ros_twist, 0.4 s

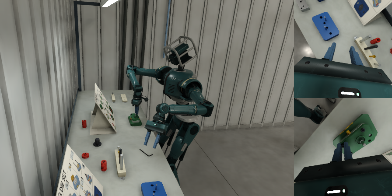R 384 -24 67, 0 1 -100, 60 80 1, 9. L 540 613 179, 48 41 -77, 63 -78 -2, 44. Base. Camera 969 1523 817, -37 -86 -35, -92 38 6

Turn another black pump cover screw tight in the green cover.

right_twist: {linear: {x: 0.002, y: 0.000, z: 0.000}, angular: {x: 0.01, y: 0.01, z: -2.05}}
right_gripper: {position: 0.000}
left_twist: {linear: {x: 0.000, y: 0.000, z: 0.000}, angular: {x: 0.00, y: 0.00, z: 0.00}}
left_gripper: {position: 0.044}
cmd_vel: {linear: {x: 0.000, y: 0.000}, angular: {z: 0.000}}
